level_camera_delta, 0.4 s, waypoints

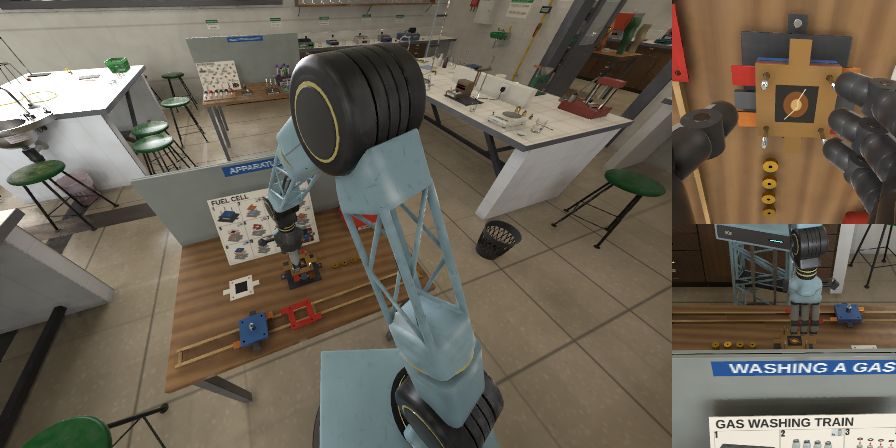R -164 724 506, -1 100 1, -35 -1 94, 72, tips 0 -49 176, 30 46 178, 0 46 178, -30 46 178. Camera 1644, 0 73 69, 100 0 0

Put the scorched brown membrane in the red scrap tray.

R498507518501500500501t500500501i500500500m500500500r500500500
